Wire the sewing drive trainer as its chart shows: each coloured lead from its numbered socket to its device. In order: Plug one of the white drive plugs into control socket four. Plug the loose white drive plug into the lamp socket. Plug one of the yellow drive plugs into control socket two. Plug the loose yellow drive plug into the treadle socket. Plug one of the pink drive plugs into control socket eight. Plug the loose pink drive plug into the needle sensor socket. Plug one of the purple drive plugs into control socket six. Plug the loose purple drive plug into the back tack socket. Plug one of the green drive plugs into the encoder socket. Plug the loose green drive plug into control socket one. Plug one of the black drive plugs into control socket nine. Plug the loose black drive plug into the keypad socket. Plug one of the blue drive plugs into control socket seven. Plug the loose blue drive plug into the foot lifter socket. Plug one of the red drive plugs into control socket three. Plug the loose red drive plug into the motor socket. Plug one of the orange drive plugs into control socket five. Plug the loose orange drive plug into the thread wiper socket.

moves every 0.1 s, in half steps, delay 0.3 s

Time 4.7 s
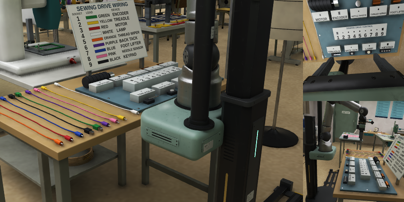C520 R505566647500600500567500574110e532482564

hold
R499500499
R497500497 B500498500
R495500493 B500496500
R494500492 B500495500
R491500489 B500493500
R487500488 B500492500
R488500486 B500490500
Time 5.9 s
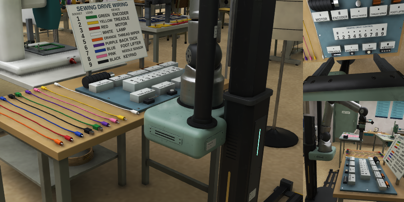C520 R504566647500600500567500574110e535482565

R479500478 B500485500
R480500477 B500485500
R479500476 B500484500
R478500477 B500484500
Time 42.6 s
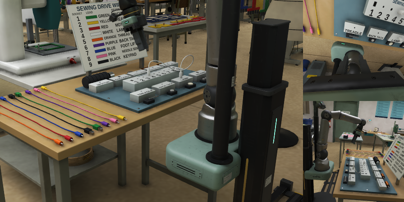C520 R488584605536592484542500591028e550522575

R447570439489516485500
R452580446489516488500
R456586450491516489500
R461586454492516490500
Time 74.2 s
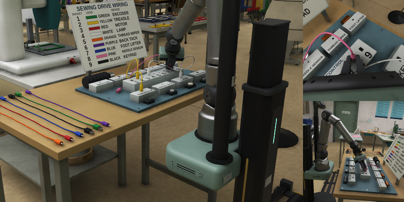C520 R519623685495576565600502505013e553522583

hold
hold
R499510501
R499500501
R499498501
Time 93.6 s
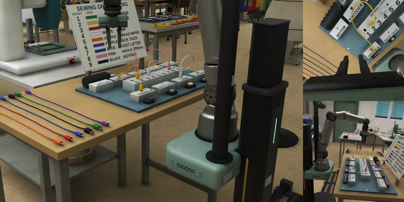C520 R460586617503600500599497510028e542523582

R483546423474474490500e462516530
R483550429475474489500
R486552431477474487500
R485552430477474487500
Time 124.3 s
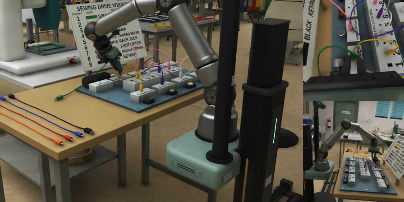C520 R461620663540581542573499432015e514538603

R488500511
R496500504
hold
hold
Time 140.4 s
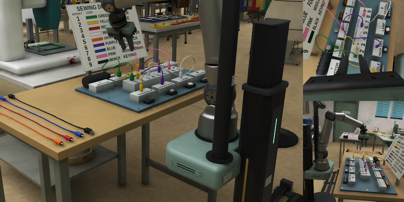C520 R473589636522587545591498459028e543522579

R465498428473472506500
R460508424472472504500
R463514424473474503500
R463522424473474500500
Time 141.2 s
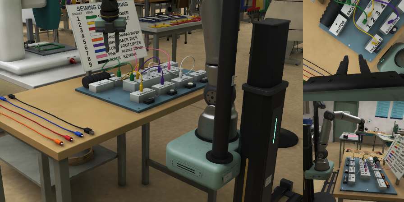C520 R458587606503599511600497500028e545522577

R470540428473474497500
R471542431473474494500
R472542432473474494500e451520534
R472542432474474493500e445524537
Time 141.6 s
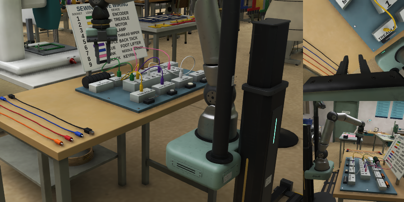C520 R452596591504599491598498521028e538523580

R474540433477476490500
R473542431477476487500
R473540431477474487500
R475540435478474486500
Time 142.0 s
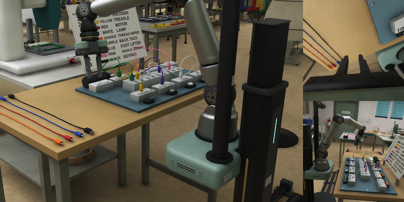C520 R445605575514595473591498540028e527528587

R475540435478474486500
R475538438478474486500
R478536440479476484500
R482530449484480488500
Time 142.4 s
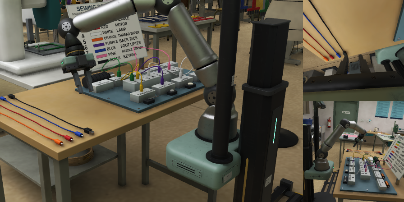C520 R439614560530587461581497558028e510537593

R484524461487484491500
R490514475491490495500
R494510486494494497500
R498502493
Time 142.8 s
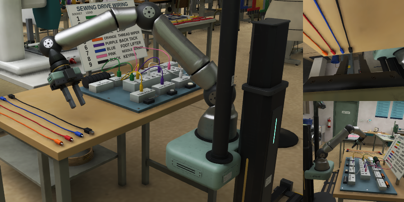C520 R435621548546577456570499572028e494550593

hold
hold
hold
R505506494497500495503
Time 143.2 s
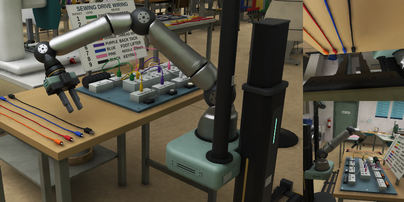C520 R434623545550575456567500575028e489555592

R513510488492500491500
R521516479489502488500
R527520476486502485500
R528528474486500485500
R527530476488500487500
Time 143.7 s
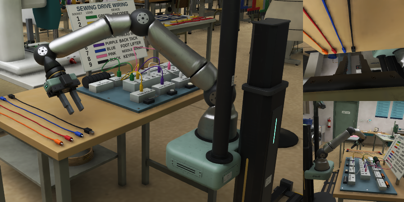C520 R435624544552571454567500575031e488556593

R523528480492502491500
R516530485494502495500e492516512
R513528488
R511526491499500499500
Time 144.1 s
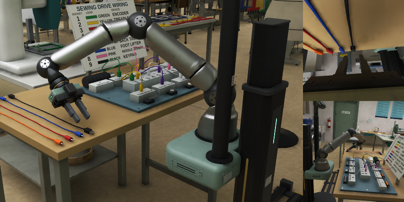C520 R441630538559561447567500574031e486560595

R508516494
hold
R500500500
R497500500500500500469
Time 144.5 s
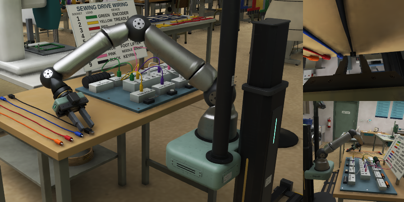C520 R444636535560557445568500574031e485562597

R500500500
hold
hold
hold
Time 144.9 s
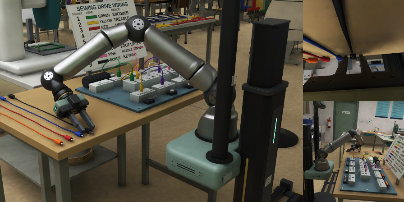C520 R445637535561557445568500574020e485563596

hold
R506480503501498501500
R515458508503498503500
R525438514505496507500
R534426519508492509500
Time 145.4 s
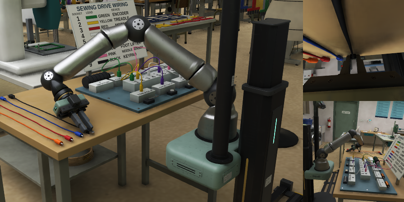C520 R445636535561557445567500574015e485562597

R542416522509490511500
R547414523511490512500
R548412527512488513500
R547412526511488515500
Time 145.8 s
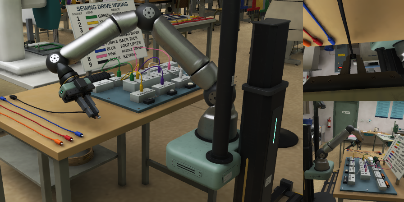C520 R451622538559563450564500577015e493552596

R547412526511488515500
R547412526512488513500
R547412526509486514500
R547412526508486515500
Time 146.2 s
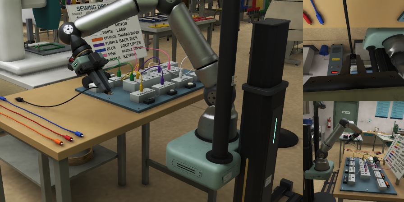C520 R462602544555574461558501582015e511536591

R548414530509486516500
R549418536509484516500
R548430551508482518500
R546444568510482519500
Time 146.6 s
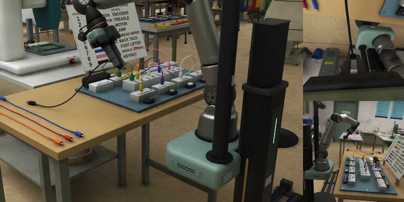C520 R472582550548583472549501587015e530526583

R546462584508482521500
R542480594507480519500
R537496600507480519500
R533508602505480518500
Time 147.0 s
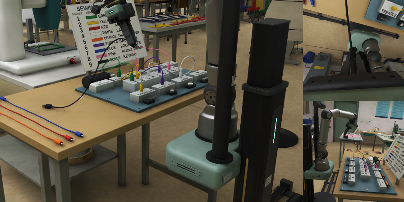C520 R483568563538591483537502593015e549521571

R531512603505482518500
R530514605504482520500e518504473
R531516603504482520500
R530516602505482518500
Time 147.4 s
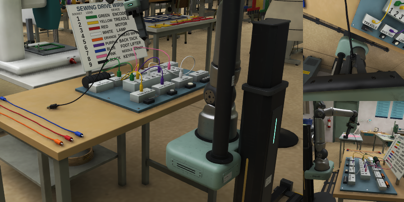C520 R491567585526596491523503597015e560521560

R528514603505482518500
R528514603505482518500
R530514602502482518500
R530514602502482518500
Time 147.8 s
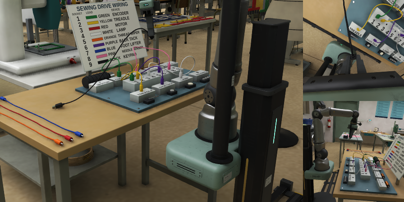C520 R498570607512599497508502600015e564522556

R530514602500480518500
R530512599497478519500
R530514599494476519500
R531512597494476519500
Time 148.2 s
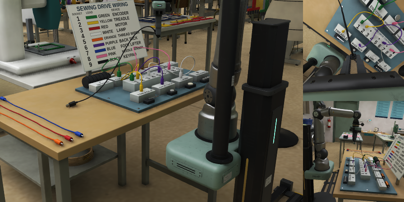C520 R505573630498600499494501600015e563521560

R531512597495478517500
R529512596495478517500
R531512595494476519500
R532512596494476519500
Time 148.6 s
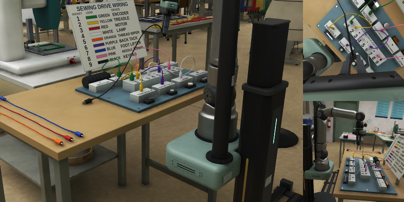C520 R512576652485599492476504597015e559520572

R532512596497476519500
R531516595494476519500
R529528588493476520500
R526546576491474519500
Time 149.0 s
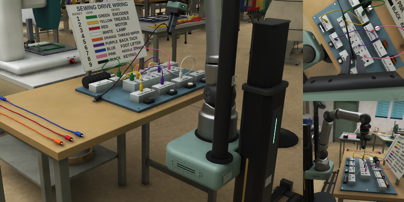C520 R519578673473595484458504591015e553523591

R517566547490472518500
R508586524488472516500
R503594505489474515500
R501596499491478513500
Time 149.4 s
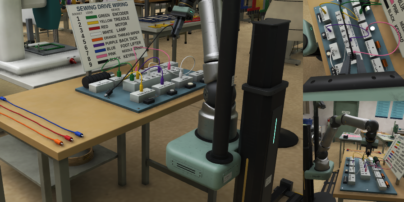C520 R525586691464589472441502580015e551532615

R500584497493488507500
R500568500
R500546500
R500530500
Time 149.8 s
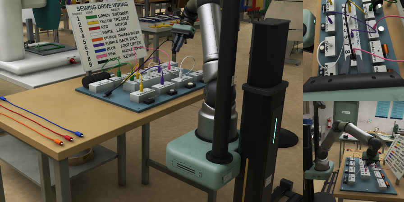C520 R526607693461582458427501568015e552540628

R499514499
hold
R500498500
hold
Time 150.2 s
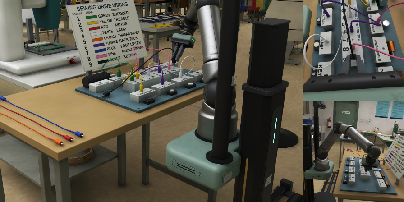C520 R526616692461582457427501568015e552543631

hold
R500508500503498500500
R499516501504498498500
R499518501
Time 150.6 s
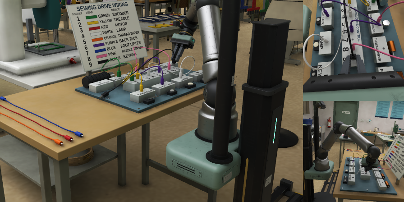C520 R526616692462582457427501568015e552543631

R500516500
R501514499
R500516500
R500522500
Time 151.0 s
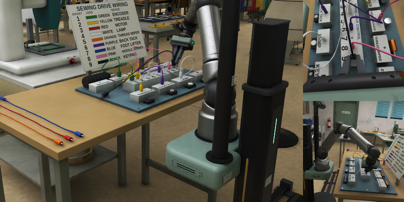C520 R526620693462583459426500567015e552543631

R500522500
R500526500
R500530500
hold
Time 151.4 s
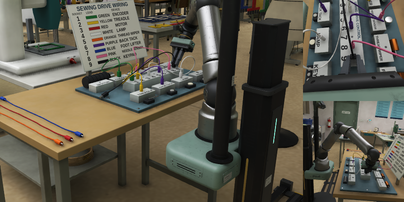C520 R526621693462583458426500567015e552543632

hold
R499510499
R499500499
R499498499
R499498499501500499510
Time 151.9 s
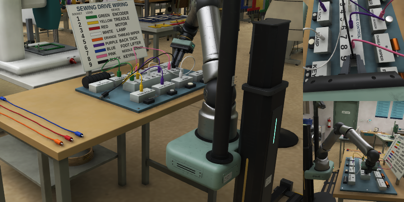C520 R526622693461582458426500567015e552544632

R500498500501500499509
hold
hold
R500498500
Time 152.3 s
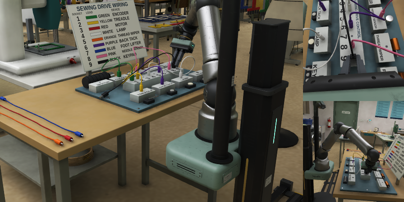C520 R526622693462583459426500567023e552543631

R500484500
R500468500
R500452500501506499500
R499442501501514496504
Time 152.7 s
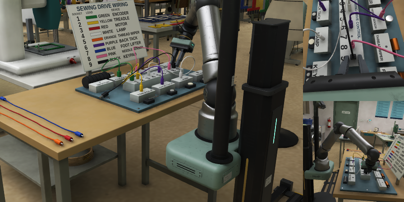C520 R526622693463583459426500567024e552543631

R499442501504522493500
R499446504507530490500
R502446504507534490500
R500448506505534488500
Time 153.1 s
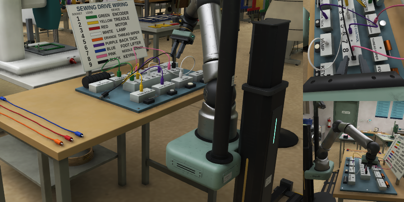C520 R526610693462585463431501573028e552540628

R499450504506534487500
R496452502506534487500
R496456496505534488500
R491462495504534487500
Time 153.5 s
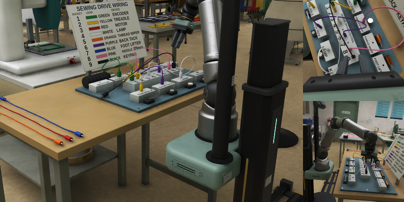C520 R526599694462590477452502588028e552534619

R487466491504534487500
R485472487502534489500
R482478481501534487500
R475484477499532486500
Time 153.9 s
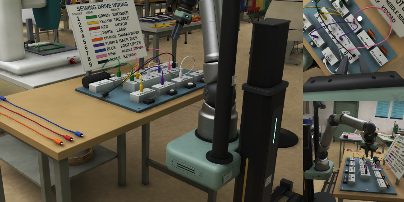C520 R524589693467594490477502597028e551530610

R470488473499532486500
R469494469498534487500
R466498467496534486500
R465500464496534486500
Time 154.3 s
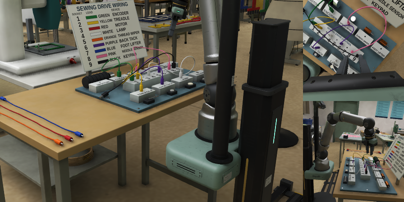C520 R519584689475597498503503600028e549526601

R463500464496534486500
R464500462495534488500
R463502464495534488500
R464500462496534486500
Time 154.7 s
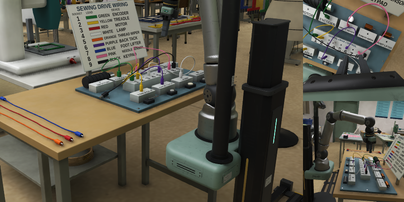C520 R512584681485599502530503595028e548524594

R464500462496534486500
R464500462495534488500
R462500461492534491500
R461502460490534493500
